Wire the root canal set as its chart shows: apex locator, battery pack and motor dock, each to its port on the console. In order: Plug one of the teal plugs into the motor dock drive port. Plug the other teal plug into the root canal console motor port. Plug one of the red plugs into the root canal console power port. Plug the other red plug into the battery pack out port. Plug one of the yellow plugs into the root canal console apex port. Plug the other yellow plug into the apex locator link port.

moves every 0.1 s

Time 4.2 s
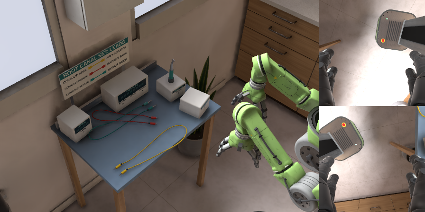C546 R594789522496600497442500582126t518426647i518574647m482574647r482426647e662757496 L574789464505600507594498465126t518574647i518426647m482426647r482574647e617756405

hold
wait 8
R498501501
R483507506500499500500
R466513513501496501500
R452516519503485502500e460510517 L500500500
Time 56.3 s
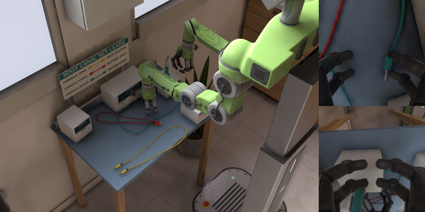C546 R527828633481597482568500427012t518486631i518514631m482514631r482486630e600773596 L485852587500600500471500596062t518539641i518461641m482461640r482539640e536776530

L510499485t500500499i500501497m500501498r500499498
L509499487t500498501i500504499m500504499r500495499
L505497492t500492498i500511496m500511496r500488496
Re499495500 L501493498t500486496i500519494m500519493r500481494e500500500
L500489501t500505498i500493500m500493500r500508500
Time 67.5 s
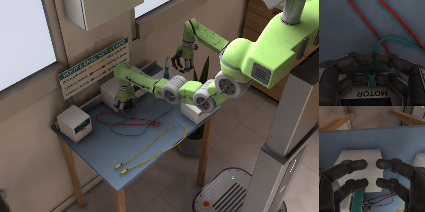C546 R527828633481597482568500427012t518486631i518514631m482514631r482486630e600772596 L458849581502600498423500436000t518508630i518494630m482488629r482512628e517771536

hold
Lt500490492i500516488m500516491r500484491
L501498500t500502497i500500496m500503498r500497498
Lt500511500i500487500m500493502r500507502
Lt500512502i500485501m500492502r500509502
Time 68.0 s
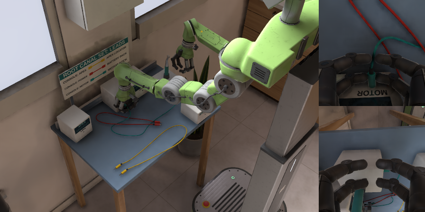C546 R527828633481597482568500427012t518486631i518514631m482514631r482486630e600773596 L458848581502600498423500436010t518515630i518488629m482485630r482515630e517771535

L503496498t500510501i500486502m500492501r500509501
L505493496t500503500i500494501m500496500r500504500
L505487495i500499500m500499500
L505482494500501500500t500501500i500499500m500499500
L505478492500508500500t500506500i500494500m500494500r500506500
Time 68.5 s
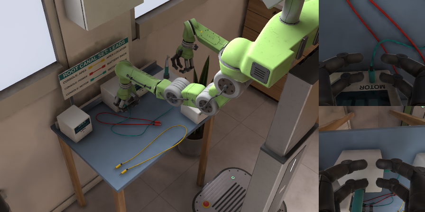C546 R527828633481597482568500427012t518486631i518514631m482514631r482486630e600773596 L459843579501600498423500437026t518521630i518479630m482479630r482521630e519772533

L507478488499517499500t500512501i500488501m500488501r500512501
L508483483498527499500t500513506i500484508m500484508r500516508
L509491479498534499500t500513511i500487510m500487510r500513510
L511497477498538499500i500491508m500491508r500508508
L511498478498538498500r500503504
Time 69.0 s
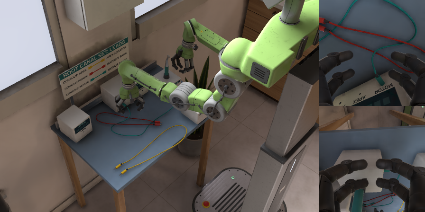C546 R527828633481597482568500427012t518486631i518514631m482514631r482486630e600773596 L463837569501600495401500486063t518539641i518460641m482460641r482539640e525773527

L512499480498538498500t500503501i500499501
L512499483498538498500t500500499
L513500487498538498500t500499499
L514499492498538498500t500498499
L516500496498538497500t500501500
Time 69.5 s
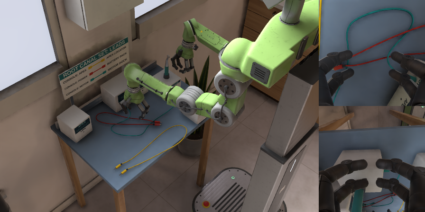C546 R527828633481597482568500427012t518486631i518514631m482514631r482486630e600772596 L470837563500600492414504551063t518539641i518460641m482460641r482540641e532773522

L518499500497538497500
L519499504497538497500
L519499508498538497500
L520500510498538496500
L521501512498538496500
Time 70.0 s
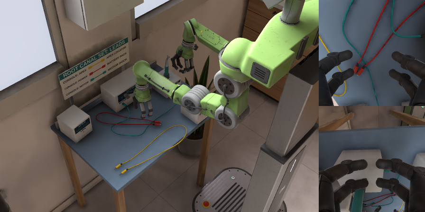C546 R527828633481597482568500427012t518486631i518514631m482514631r482486630e600772596 L479837566499599488466510594065t518540641i518460641m482460641r482540641e538772522

L521503513498537496500
L519506513498534496500
L515511510498526497500
L510514506499517498500
L505510502500508499500
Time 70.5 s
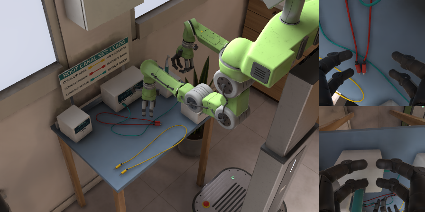C546 R527828633481597482568500427012t518486631i518514631m482514631r482486630e600772596 L486842571498599486513514598065t518540641i518460641m482460641r482540641e541772524

hold
hold
L501499499500500500500
hold
L500500497
L499501482501501500500
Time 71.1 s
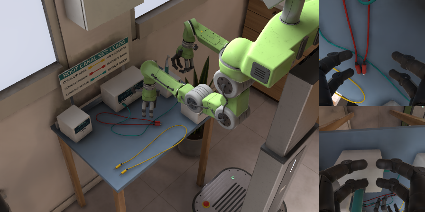C546 R527828633481597482568500427012t518486631i518514631m482514631r482486630e600773596 L486842570498599486514514598065t518540641i518460641m482460641r482540641e541772524

L497503466503502500500
L497504455504503499500
L497506456503503499500
L498510470502502500500
L499515485
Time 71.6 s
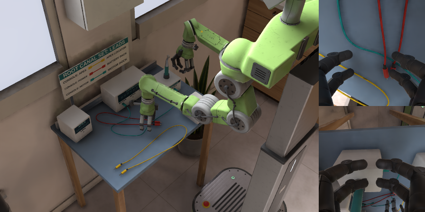C546 R528828632481597482568500427012t518486631i518514631m482514631r482486630e600772596 L485846552498600492519508598065t518540641i518460641m482460641r482540641e547775512

L500516495
L500513498499501500500
L498507494500502500500
L495501488500503500500
L493499485500503500500
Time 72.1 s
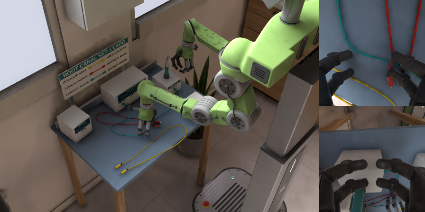C546 R527828633481597482568500427012t518486631i518514631m482514631r482486630e600772596 L483851549498600492522509597065t518540641i518460641m482460641r482540641e547777511

L493499485500504500500
L493500485500504500500
L493500485500504501500
L493499486500504501500
L494499487500503500500
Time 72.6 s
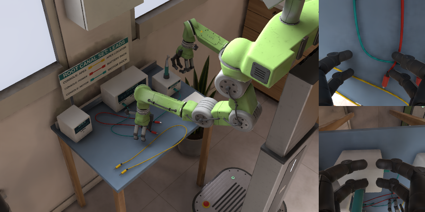C546 R527828633481597482568500427012t518486631i518514631m482514631r482486630e600772596 L479851541498600492528508596065t518540641i518460641m482460641r482540641e547777509

L497495493
L500492500
L502487503
L503485504t500498498i500503496m500503496r500497496
L508488515501498500500t500493493i500509489m500509489r500492489
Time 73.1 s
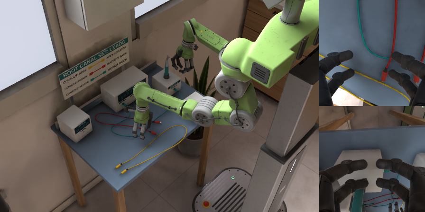C546 R527828633481597482568500427012t518486631i518514631m482514631r482486630e600772596 L479846542498600492529508595061t518539640i518462639m482462639r482537639e547775508

L514494529503495500500t500488490i500512490m500512490r500489490
L518498541504493499500i500510494m500510494r500491494
L519499545505492498500t500495496i500503498m500503498r500497498
L517499539505493499500t500497499i500502500m500503500r500497500
L513499528504495499500t500503505i500504499m500505499r500495499
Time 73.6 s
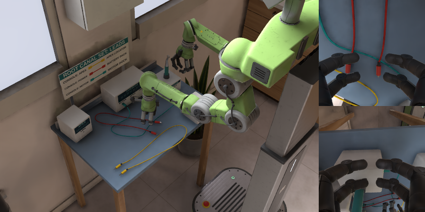C546 R527828633481597482568500427012t518486631i518514631m482514631r482486630e600772596 L487845562499600498517502598038t518527631i518473630m482473631r482527631e547776513

L508499514t500498502i500514495m500514495r500486495
Lt500498499i500501500m500499500r500500499
Li500496502m500496502r500504502
Lr500507503
L501501500500499500500t500498499i500502501m500503501r500498501
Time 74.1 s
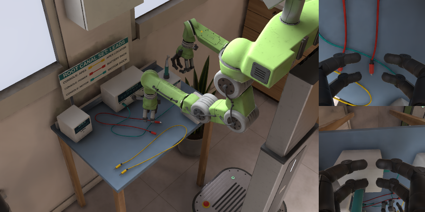C546 R527828633481597482568500427012t518486631i518514631m482514631r482486630e600772596 L488845564500600500516500599035t518526631i518475631m482475631r482525631e547776514

L505511499500498500500t500493500i500505500m500505500r500495500
L509520497500497500500t500493500i500505500m500505500r500495500
L508524496i500504500m500504500r500496500
L504520498t500501499i500502499m500502499r500498499
L502515499t500497497i500509496m500509496r500491496
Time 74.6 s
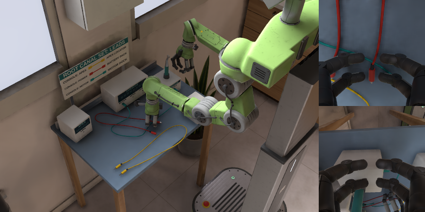C546 R527828633481597482568500427012t518486631i518514631m482514631r482486630e600772596 L491855563500600500513500599022t518520630i518481630m482482630r482519630e548780513

L501511500500499500500t500501500i500501500m500501500r500499500
L501506500t500497499i500506498m500506498r500494498
Lt500500501i500497502m500497502r500503502
Lt500500501i500496502
Lt500499502i500500503m500501502r500500502
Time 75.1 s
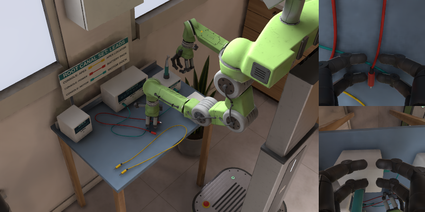C546 R527828633481597482568500427012t518486631i518514631m482514631r482486630e600772596 L491857564500600500512500599017t518517630i518484629m482484630r482516630e548781513

Lt500495501i500503502m500504501r500496501
Lm500505500
Lt500495500i500505500m500505500r500495500
Lt500496500i500505500m500501500r500498500
Lt500496500i500505500r500500499
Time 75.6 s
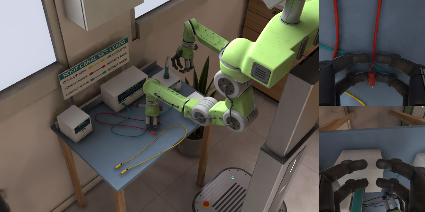C546 R527828633481597482568500427012t518486631i518514631m482514631r482486630e600772596 L491856563500600500512500599006t518511631i518489631m482488631r482513631e548781513

Lt500496500i500505500
Lt500496500i500505500
Lt500496500i500505500
Lt500496500i500501500
Lt500496499
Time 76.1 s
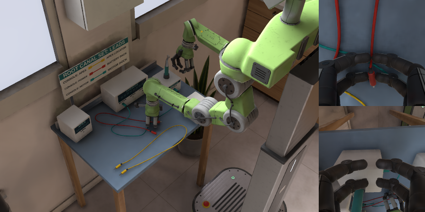C546 R528828633481597482568500427012t518486631i518514631m482514631r482486630e600772596 L491856564500600500512500599000t518507631i518491631m482487631r482513630e548781513

Lt500500499i500502499m500501499
Lt500494495i500512493m500511494r500490495
Lt500488491i500521486m500520487r500481489
Lt500484487i500526480m500525482r500476483
Lt500485488i500524482r500477484
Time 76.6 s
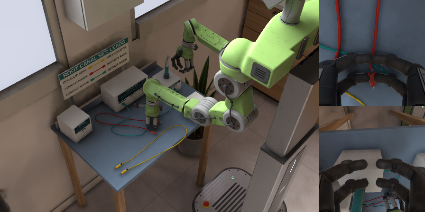C546 R527828633481597482568500427012t518486631i518514631m482514631r482486630e600772596 L491857563500600499512500599000t518505629i518494629m482490629r482511629e548781513

hold
Lm500523484
hold
L501500500
L501496500
L501490500
L501483500
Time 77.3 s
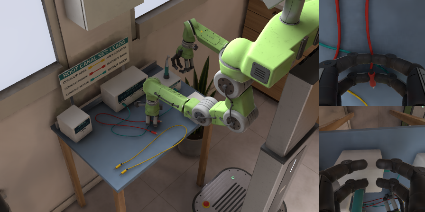C546 R527828633481597482568500427012t518486631i518514631m482514631r482486630e600772596 L491854564500600500512500599000t518505629i518494629m482490629r482511629e548780513

Re499501501 L501477499e501489499
L501472499
L500472500
L501482500500500500500
L500492500
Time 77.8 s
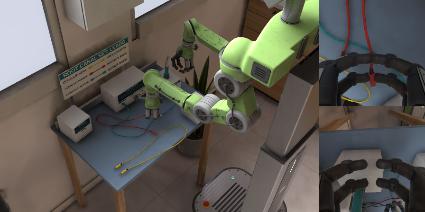C546 R528828633481597482568500427012t518486631i518514631m482514631r482486630e600773596 L491843563500600500512500599000t518505629i518494629m482490629r482511629e549776513

hold
hold
L501500499
hold
hold
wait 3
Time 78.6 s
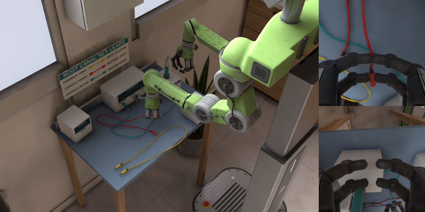C546 R527828633481597482568500427012t518486631i518514631m482514631r482486630e600773596 L491843563500600500512500599000t518505629i518494629m482490629r482511629e549775513

L501493501500490500500
L501486502500480500500
L500484507500471500500
L499488512500466500500
L498492518500464500500
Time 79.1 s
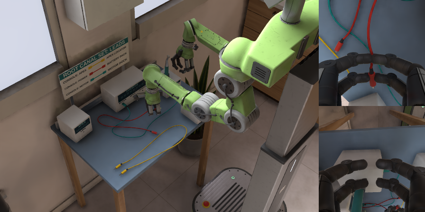C546 R528828633481597482568500427012t518486631i518514631m482514631r482486630e600773596 L490838567500600500469500595000t518505629i518494629m482490629r482511629e547775514

L498494522500464500500
L499497525500464500500
L498498526500463500500
L498499526500463500500
L498499526500463501500
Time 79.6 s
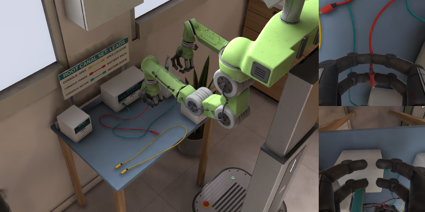C546 R527828633481597482568500427012t518486631i518514631m482514631r482486630e600773596 L489837581501600500417501556000t518505629i518494629m482490629r482511629e542776523

L499499525500464501500
L498499525501463501500
L498499526501464500500
L498500525501464500500
L498503524500463500500
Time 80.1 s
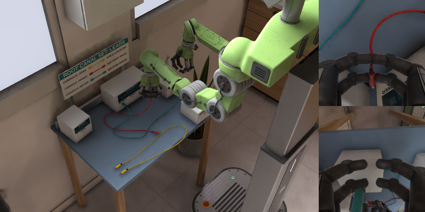C546 R527828633481597482568500427012t518486631i518514631m482514631r482486630e600773596 L487837594500600500400500495000t518505629i518494629m482490629r482511629e537775533

L499508521500463500500
L499514516501465501500
L500519511501467501500
L500520506501474501500
L500518502501481500500
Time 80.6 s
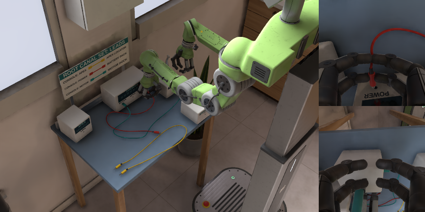C546 R527828633481597482568500427012t518486631i518514631m482514631r482486630e600773596 L487846601500600499418500443000t518505629i518494629m482490629r482511629e534776540

L501511499501490500500
hold
hold
hold
hold
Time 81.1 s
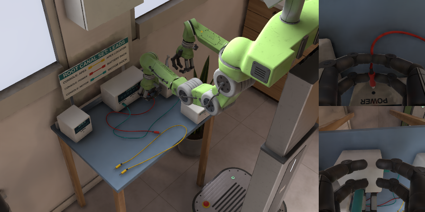C546 R528828633481597482568500427012t518486631i518514631m482514631r482486630e600773596 L487848601500600500421500438000t518505629i518494629m482490629r482511629e534777540

L498500502
L496500505
L495499506
L496499505
L496499504
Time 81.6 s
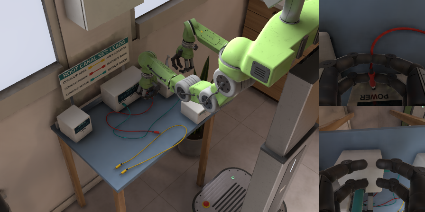C546 R527828633481597482568500427012t518486631i518514631m482514631r482486630e600773596 L485848604500600500421500438000t518505629i518494629m482490629r482511629e531775542

L496499503
hold
hold
hold
L497499503500499500500
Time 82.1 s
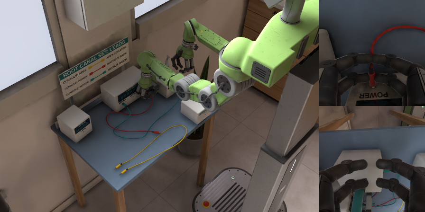C546 R528828633481597482568500427012t518486631i518514631m482514631r482486630e600773596 L484848604500600500421500438000t518505629i518494629m482490629r482511629e530774543

L495499506500498500500
L493498508500497501500
L492497508500497501500i500523483r500478485
L493497507
L495498504501499500500
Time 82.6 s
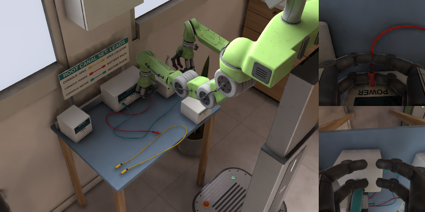C546 R528828632481597482568500427012t518486631i518514631m482514631r482486630e600773596 L483848606500600499424500435000t518505629i518494629m482490629r482511629e528772546

hold
hold
hold
R504493517509504504500 L498498501
R508485535519509508500 L501498498
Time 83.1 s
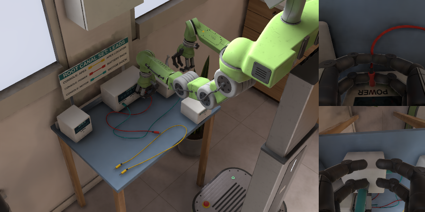C546 R528826637477597491565508425012t518486631i518514631m482514631r482486630e601774595 L483848606500600501424501435000t518505629i518494629m482490629r482511629e529773545

R512479548527512512500 L502498498t500485489
R513477552529513513500 Lt500486489i500522483m500523484
R512479545525511512500 Lt500492493i500515489m500516489r500484490
R509484533519508510500 Lt500505499i500499498m500502498r500498498
R505492517511505506500 L500499499t500514503i500487501m500491501r500508501
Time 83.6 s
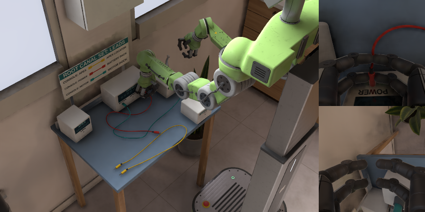C546 R533817660461586534546550426012t518486631i518514631m482514631r482486630e612781589 L483848606500600500424500435000t518508629i518493628m482489629r482512629e529774545

Lt500515504i500484502m500490501r500509502
R500499500 L502497497t501513501i500487502m500490501r500509502
L504493495t500504499i500495501m500495501r500504501
L505487495t500500499m500499500r500501500
R501499499 L505481495500502500500t500499500i500499500m500499500r500501500
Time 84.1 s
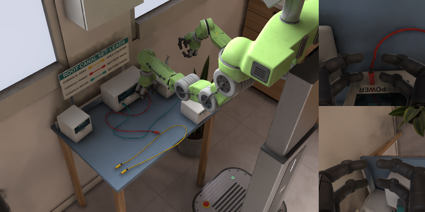C546 R533817661461585536545551427012t518486631i518514631m482514631r482486630e613782588 L484845604500600501424500435026t518521631i518480631m482479631r482521631e531774543

L504472495501510502500t500505500i500494500m500495500r500505500
L505467493502520504500t500505500
L510468486503529506500i500496500r500504500
L516473475503534507500
L522481465502536508500
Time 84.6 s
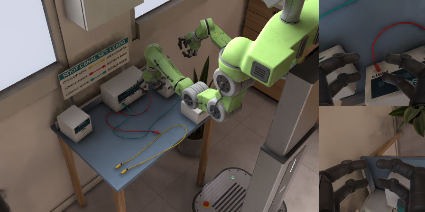C546 R533817661461585536545551427012t518486631i518514631m482514631r482486630e613782588 L489830597492599507404494473036t518526631i518474631m482474631r482526631e539777533

L524488459501537509500
L523495458500537510500
L518499461500537511500
L509501470499537511500
L500500479498536512500
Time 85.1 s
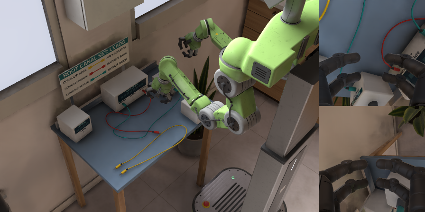C546 R533816661461585536545551427012t518486631i518514631m482514631r482486630e613782588 L497828579481597517410476537036t518526631i518474631m482474631r482526631e555784511

L490499488497536513500
L484499494497535514500
L479499499496535515500
L475499502496534516500
L471499505495534516500
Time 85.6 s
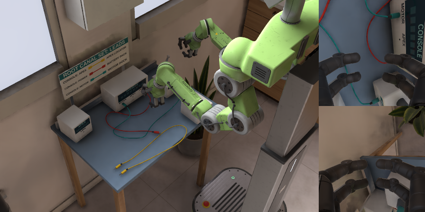C546 R533817661461585536545551427012t518486631i518514631m482514631r482486630e613782588 L486827578470592526457463582036t518526631i518474631m482474631r482526631e557785507

L468498508495533517500
L466497511494532518500
L466498512494529517500
L472498510495523514500
L481498507496517510500
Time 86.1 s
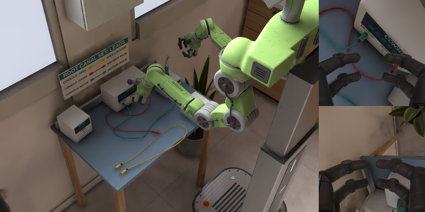C546 R533817661461585536545551427012t518486631i518514631m482514631r482486630e613782588 L470827584462586534512468594036t518526631i518474631m482474631r482526631e551785511

L491498503498509506500
hold
hold
hold
hold
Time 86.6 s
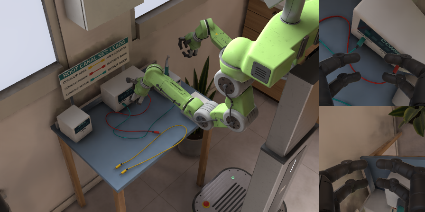C546 R533817661461585536545551427012t518486631i518514631m482514631r482486630e613782588 L468826584461585535518470594036t518526631i518474631m482474631r482526631e550785511

B492502500
B479507500
B464512501
B452515501
B444517501
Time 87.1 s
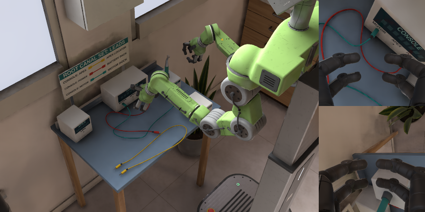C546 R540817647461585536545551427012t518486631i518514631m482514631r482486630e619782576 L476826570461585535518470594036t518526631i518474631m482474631r482526631e557785499

B442518501
B445518501
B453515501
L497502504 B465511501
B480506501
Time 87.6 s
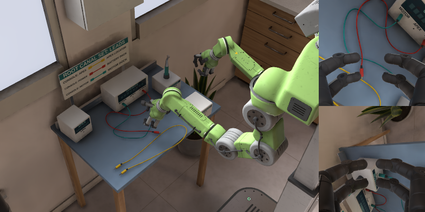C546 R552816622461585536545552427012t518486631i518514631m482514631r482486630e631782552 L487826546460585535517469593036t518526631i518474631m482474631r482526631e568785476

hold
hold
hold
hold
hold
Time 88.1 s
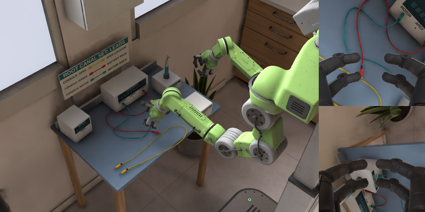C546 R551817624461585535545551427012t518486631i518514631m482514631r482486630e632782551 L487827547461585535517470594036t518526631i518474631m482474631r482526631e569785474

hold
hold
hold
hold
hold
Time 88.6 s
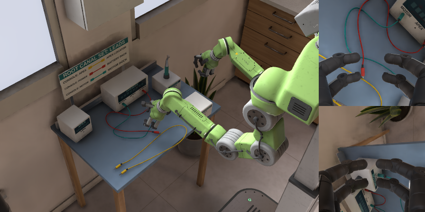C546 R551817623461585535545551427012t518486631i518514631m482514631r482486630e632782550 L487826546460585535517470594036t518526631i518474631m482474631r482526631e569785474

L500508501495500494500
L500517501490500489500
L498523502486500485500
L498526503484500483500
L498525504484500482500
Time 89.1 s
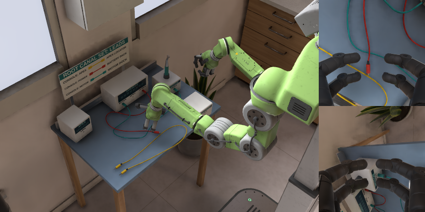C546 R552817623461585536545551427012t518486631i518514631m482514631r482486630e632782550 L487837547481597516512486598036t518526631i518474631m482474631r482526631e558779484

L499524503485500483500
L500518502488500486500
L500512500492500490500
L501505499496500495500
L501501499
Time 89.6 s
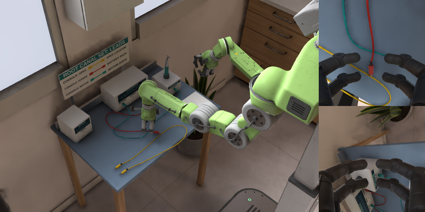C546 R551817623461585536545551427012t518486631i518514631m482514631r482486630e632782550 L487845547500600500511500599036t518526631i518474631m482474631r482526631e544771496

hold
hold
L506510499500499500500t500496500i500503500m500503500r500497500
L510521499500497500500t500494500i500505500m500505500r500495500
L510525498i500505500m500505500r500495500
